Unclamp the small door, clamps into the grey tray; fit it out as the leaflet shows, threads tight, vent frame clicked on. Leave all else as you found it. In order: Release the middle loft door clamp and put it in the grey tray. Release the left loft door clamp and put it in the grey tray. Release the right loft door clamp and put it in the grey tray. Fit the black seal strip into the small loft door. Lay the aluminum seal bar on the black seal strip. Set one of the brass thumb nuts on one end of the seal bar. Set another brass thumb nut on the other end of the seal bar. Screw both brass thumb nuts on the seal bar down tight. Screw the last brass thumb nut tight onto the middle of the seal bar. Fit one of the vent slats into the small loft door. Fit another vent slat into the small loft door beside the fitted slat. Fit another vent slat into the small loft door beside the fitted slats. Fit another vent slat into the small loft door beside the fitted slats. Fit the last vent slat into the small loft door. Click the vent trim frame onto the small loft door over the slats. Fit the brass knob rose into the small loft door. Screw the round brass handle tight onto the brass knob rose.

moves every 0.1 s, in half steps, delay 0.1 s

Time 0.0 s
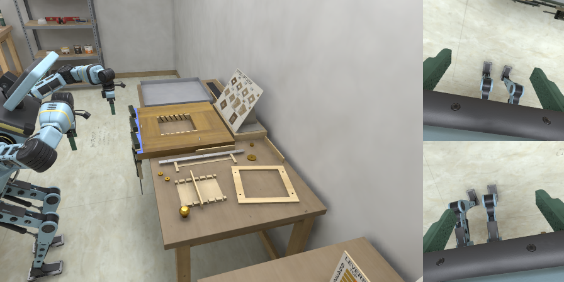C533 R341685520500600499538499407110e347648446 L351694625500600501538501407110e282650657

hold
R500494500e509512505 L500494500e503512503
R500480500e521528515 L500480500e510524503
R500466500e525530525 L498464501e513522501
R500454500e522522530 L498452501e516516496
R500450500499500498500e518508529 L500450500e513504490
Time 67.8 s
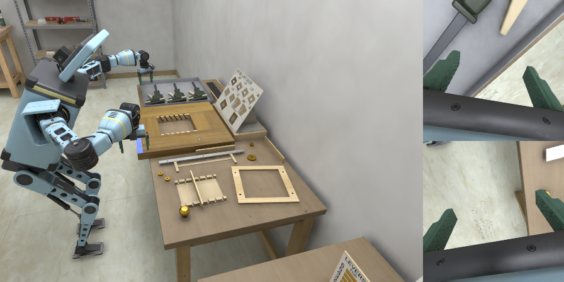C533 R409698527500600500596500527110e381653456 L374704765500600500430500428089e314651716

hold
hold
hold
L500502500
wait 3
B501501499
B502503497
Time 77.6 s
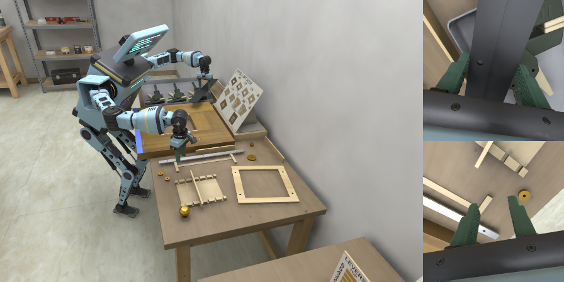C533 R466701516500600500453500412040e390653528 L487704744501600501406500534063e425654790

L441496392498520501500
L439496393498518501500
L439500393499518503500
L441498392499516503500
L439498393498512501500e550490448
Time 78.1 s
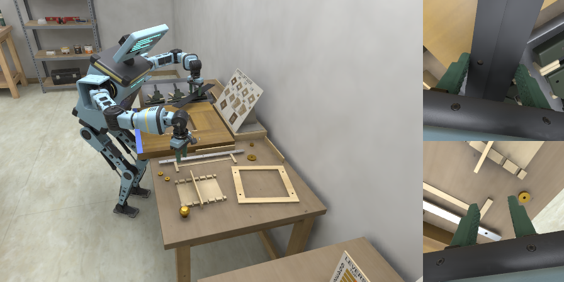C533 R467701516500600500451500413040e391653529 L471703715500600501414500551063e433652784

L439500395498510501500e553486438
L439500395500508500500
L441500394500506500500
L441500394498506501500
L439502395e549490401
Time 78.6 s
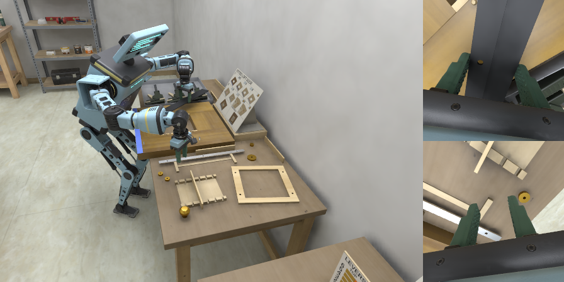C533 R467701516500600500451500413040e391653529 L454703686501600501418500557063e448650766

L439502395e544486393
L440502397500498500500
L440504397500496500500
L439504395498494501500
L441506399498492501500
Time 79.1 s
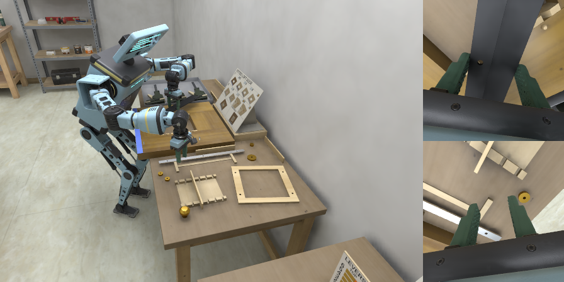C533 R467701516500600500451500413040e391653529 L438704658501600501417500556063e459648735

L445508403500490500500e499494387
L454506421500492500500
L467504444498494501500
L481504469
hold
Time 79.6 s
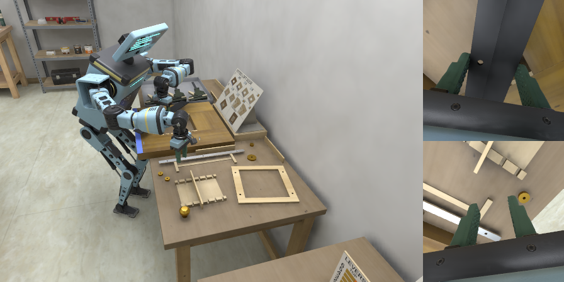C533 R467701516500600500451500413040e391652529 L425706637500600500413500549063e459648708

hold
hold
hold
B499499501
B498497504
B495493510
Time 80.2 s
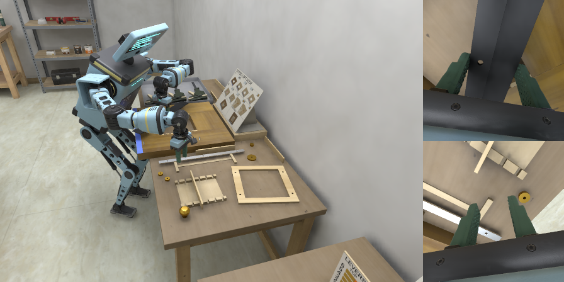C533 R467701516500600500452500413040e391652529 L425706636500600500413500549063e458648706

B492489515
B490485520
B488481524
B486478528
B483476532
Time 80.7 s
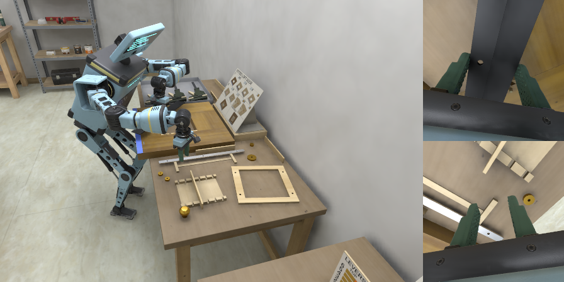C533 R470701518500600500457500410040e393652527 L421706636500600500410500544063e450648708

B482473536
B480470540
L499500498 B479467543
B478465546
B477463548
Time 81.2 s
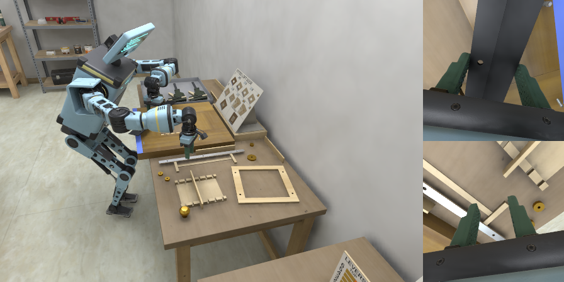C533 R476701525500600500470500405040e399652522 L411706634500600500405500531063e429648710

B475462549
B475461550
B475461552
B475461552
B475461551
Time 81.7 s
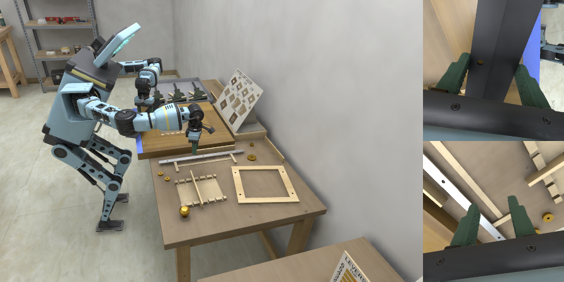C533 R483701534500600500489500401040e408652517 L398706629500600500401500512063e402648707

B475461550
B476462550
B477463548
B478465545
B479468543
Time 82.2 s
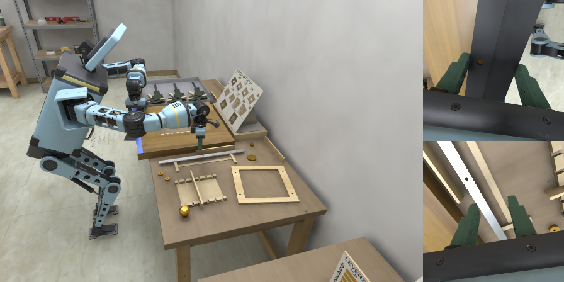C533 R489701545500600500508500400040e418652514 L387706622500600500400500493063e376648699

B480470540
B481473536
B483476532
B486479528
B488482524
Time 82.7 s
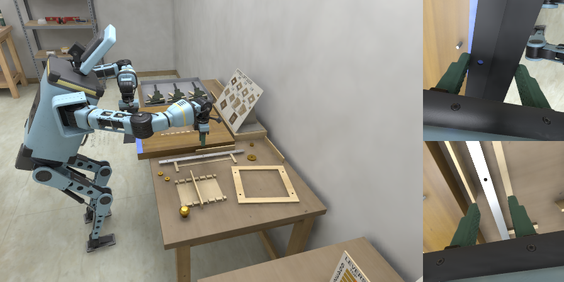C533 R491701554500600500523500403040e426652513 L379706615500600500402500478063e357648690

B490485520
B493489515
B495493510
B498497504
hold
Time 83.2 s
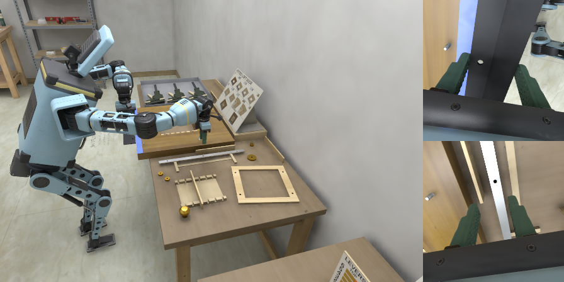C533 R492701558500600500529500404040e429652513 L376706612500600500404500472063e349648685

hold
hold
hold
Re502510499 L518502508e501510502
L539506517
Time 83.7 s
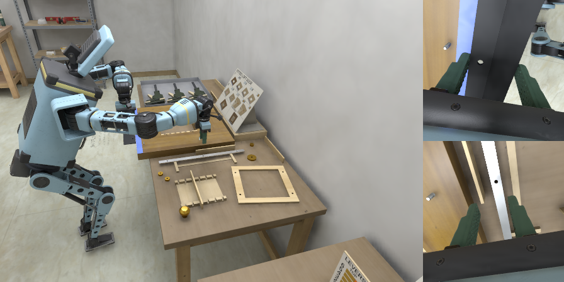C533 R492701559500600500529500404040e429652513 L376706612500600500404500472063e349648685

L554510524
L559512524
L539520517
L517522506
L504514500
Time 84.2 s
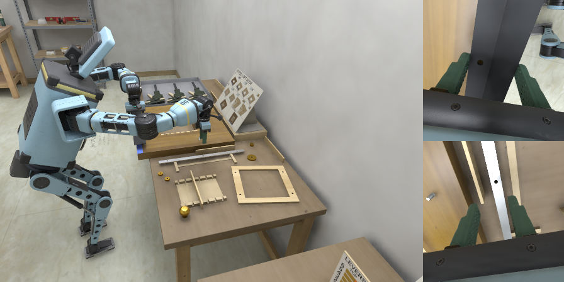C533 R492701559500600500529500404040e430654513 L389710617500600500404500472063e350652685

hold
L500500500
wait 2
L500500500
L500502500501500502500
L501506502
L502510499
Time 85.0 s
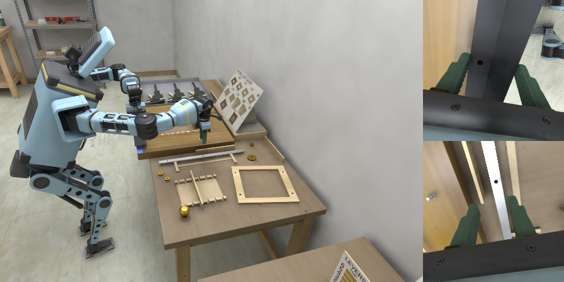C533 R492701559500600500529500404040e430654513 L389712617500600500404500472063e350654684

L502510499
L500508500
L500508500
L500510500
L500510500
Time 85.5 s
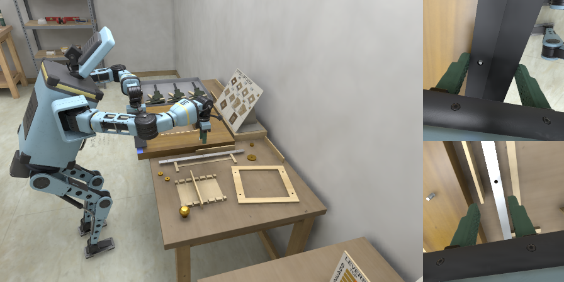C533 R492701559500600500529500404040e430654513 L389715617499600500404499472063e350655684

L500510500
L500510500
L500510500
L500510500
L498510501
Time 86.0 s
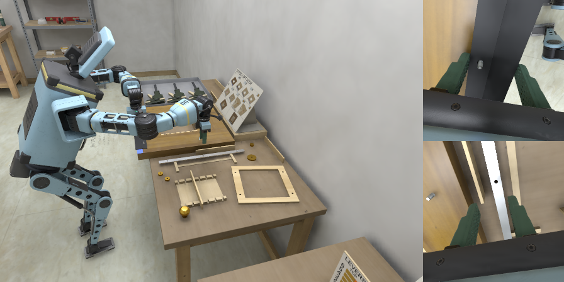C533 R492701559500600500529500404040e430654513 L389717617499600500404499472063e350657684

hold
L500498500
hold
L500500500
hold
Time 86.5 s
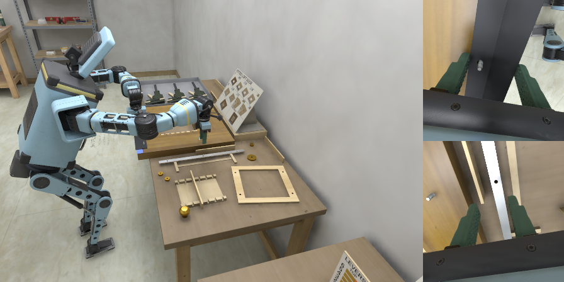C533 R492701559500600500529500404040e430654513 L389718617499600500404499472063e350657684

hold
hold
L499500503500500500512
hold
hold
hold
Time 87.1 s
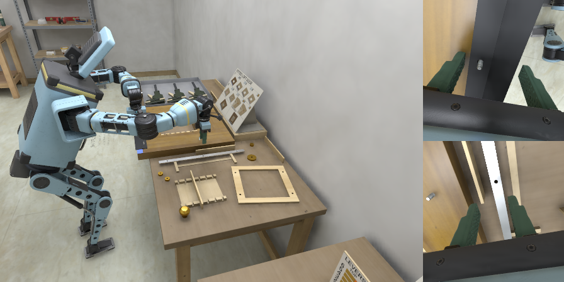C533 R492701559500600500529500404040e430654513 L389718618500600500404500472075e350657684

L500494500
L500474500
L497456508500494500471
L487450533500478500500
L478456564500460500500
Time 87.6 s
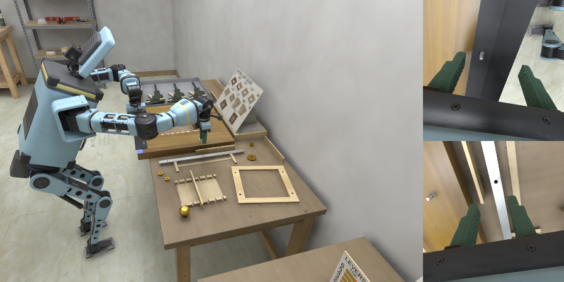C533 R492701558500600500529500404040e430654513 L388711619500600500405500468067e349655685

L468474594500442500500
L460492612501430502500e420492581
L456498618501424502500e408492579
L456498618500424500500e403494570
L458498617500426500500e401498560
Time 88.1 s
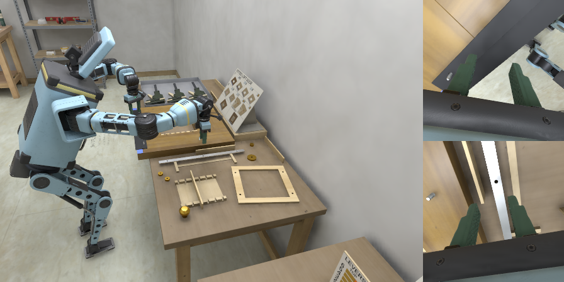C533 R492701559500600500529500404040e430654513 L379706647500600500441500419046e331651704

L457498620501426502500e398504553
L457496620501426502500e400500541
L458498617500426500500e398502536
L458498617502426499500e406498524
L456498618501424502500
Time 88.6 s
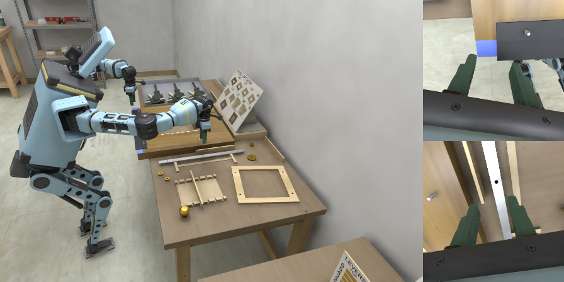C533 R492702559500600500529500404040e430654513 L367706679500600500508500400046e303651717

L461494620500424500500
L456504618501426502500
L458496617502426499500
L458496617502426499500
L458496617500426500500
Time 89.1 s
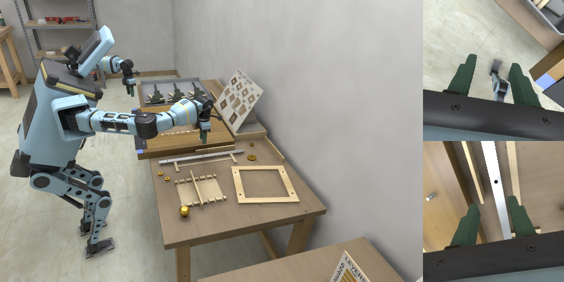C533 R492701559500600500529500404040e430653513 L356705712500600500572500430046e280653720

L458498617500426500500
L459498619500426500500e471498498
L457498620502426499500e485494500
L458496617503426501500e496496500
L458494617500426500500e504494500
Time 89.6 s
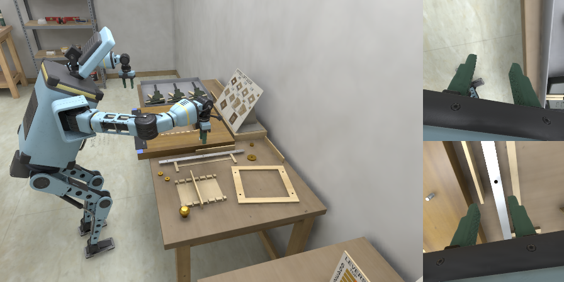C533 R492701559500600500529500404040e430654513 L344705745500600500600500494046e271653720

L458496617500426500500
L459498615502428499500
L464498604503434501500
L468498594503440501500
L477498573502454499500
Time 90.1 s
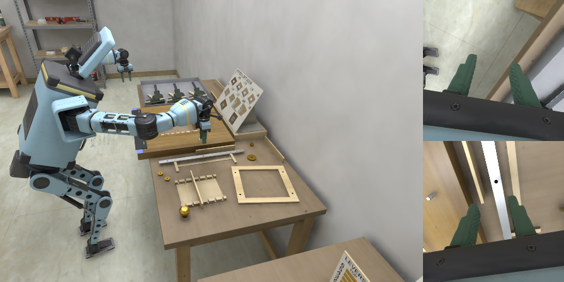C533 R492701559500600500529500404040e430654513 L333704775500600500581500558046e277653720

L486500551502468499500
L494500528503484501500
hold
hold
L502500499500500500500
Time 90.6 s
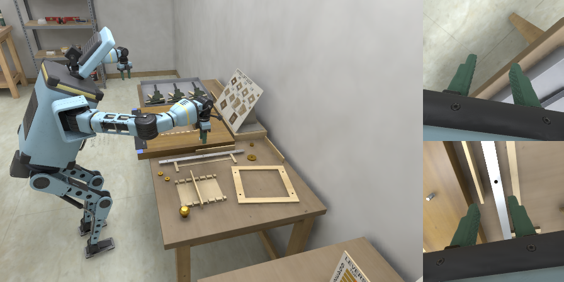C533 R492701559500600500529500404040e430654513 L330704785500600501568500574046e287652720

hold
hold
R501522497500500500490
R503546497
R504568494499502498500
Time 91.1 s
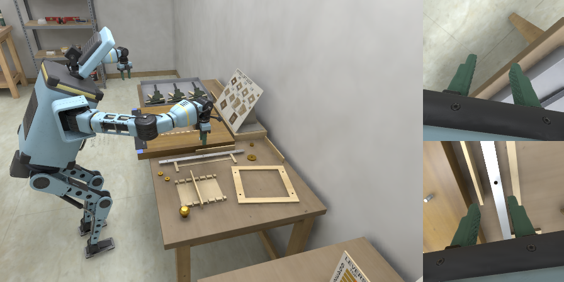C533 R492704558500600500529500404031e430655513 L330704785500600500568500574046e287652720

R504576494
R503566497
R502550499
R500540500
R500534500e498508501
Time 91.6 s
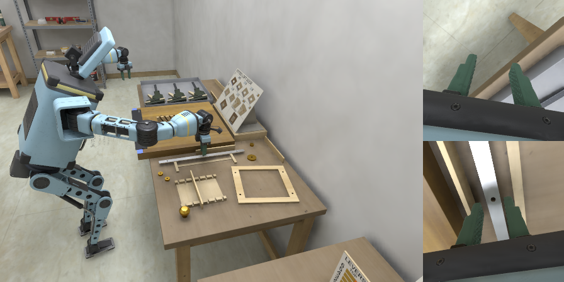C533 R493721557501600500529500404030e429662513 L330704785500600500568500574046e287652720

R500520500
hold
hold
hold
R500500500500502500500
R500504500
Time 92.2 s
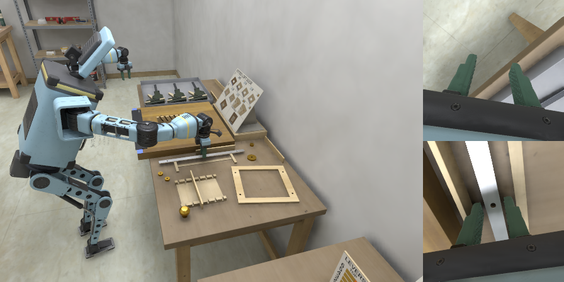C533 R493725557501600500529500404030e429664513 L330704785500600500568500574046e287652720

R498508501
R498506501
R500502500
hold
R500500500500500500470
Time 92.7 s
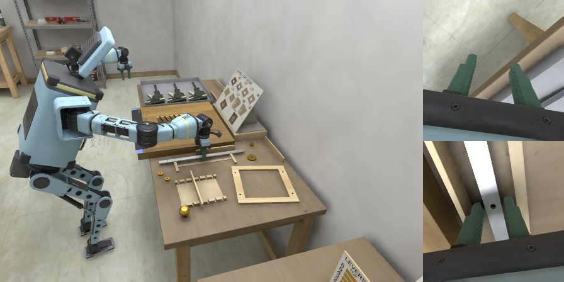C533 R493726557501600500528500404030e429664513 L330704785500600500568500574046e287652720

hold
hold
hold
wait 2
R500480500
R500456500
